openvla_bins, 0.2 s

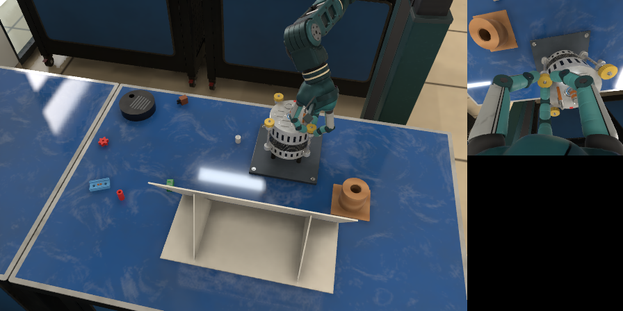R 196 -72 1088, 1 62 78, -63 -61 49, 21, tips 0 -19 151, 16 9 151, -16 9 151. Base. Camera 981, -1 -63 -78

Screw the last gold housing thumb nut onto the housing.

129 128 128 130 181 194 10 128 128 128 128 129 128 128 128 128 128 128 128
